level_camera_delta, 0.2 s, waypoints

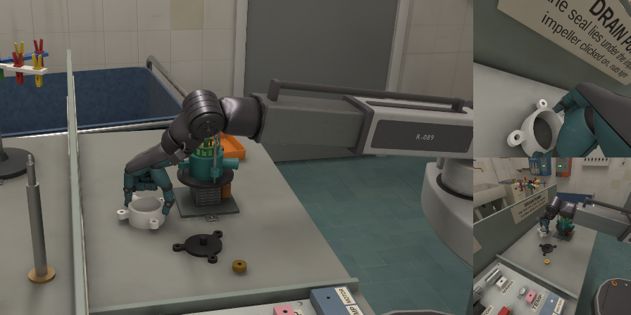R -154 633 1130, 0 100 0, -95 0 31, 37, tips 15 7 122, 15 85 123, 7 33 79, -8 30 72, -16 30 62. Base. Camera 667, 2 42 91, 100 -4 0

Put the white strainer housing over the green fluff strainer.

R500498500500500500485t502526496i502479499m500499496r500499496l500499497 B500500500
